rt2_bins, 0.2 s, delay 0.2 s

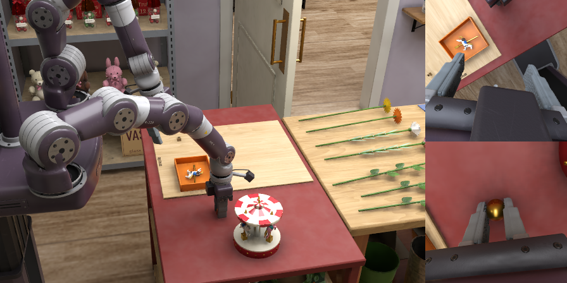R 488 68 14, 0 0 -100, 10 -100 0, 25. L 338 141 283, 28 -5 -96, -65 -74 -16, 94. Base. Camera 253 -1186 1093, 14 83 -54, 99 -16 1

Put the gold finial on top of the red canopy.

0 128 128 159 128 128 128 254 128 128 128 128 128 128 0 128 128 128
